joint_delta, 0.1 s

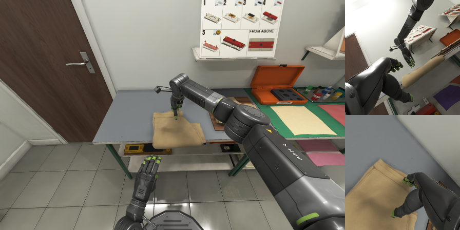R joints 81 3 -76 45 60 -75 37, 626 -14 82, -30 -4 -95, 95 10 -31, 90, tips 15 -6 124, 21 99 125, 4 99 125, -13 100 122, -27 98 106. L joints -30 14 -26 116 32 22 -35, 332 70 21, 84 -26 -47, -45 14 -88, 87, tips 14 4 124, 21 -98 126, 4 -98 125, -13 -98 121, -28 -98 106. Torso joints 270. Base. Head 0 41. Camera 104 1 583, 71 0 -70, 0 -100 0

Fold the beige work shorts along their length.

R500492501480502505489499t500500500i500499500m500499500r500499500l499501500 L504498502497502496500500t500499500m500500500r500501500l500500500 B518500500 E501500
